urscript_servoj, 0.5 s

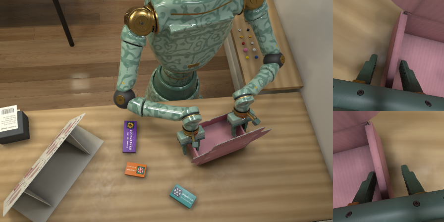R joints 47 29 -56 102 63 -107 -93, 522 -148 26, 40 -1 -92, 2 -100 2, 50. L joints 51 23 -62 101 64 -111 -80, 512 97 29, 40 1 -92, 5 -100 1, 45. Torso joints 329. Base. Camera 815 -451 1243, -38 20 -91, 33 94 7
servoj([0.8191, 0.4975, -0.9722, 1.7855, 1.1015, -1.8759, -1.6261]) # right
rq_move(139) # right
servoj([0.8883, 0.4014, -1.0881, 1.7656, 1.1198, -1.9359, -1.3997]) # left
rq_move(152) # left
set_torso([0.329])
set_base([0.000, 0.000, 0.0000])

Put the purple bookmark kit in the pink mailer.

servoj([0.9112, 0.5072, -0.9104, 1.9076, 1.3437, -2.1416, -1.4452]) # right
servoj([0.9853, 0.4089, -1.0388, 1.8837, 1.3617, -2.1878, -1.2266]) # left
set_base([0.000, 0.000, 0.0001])
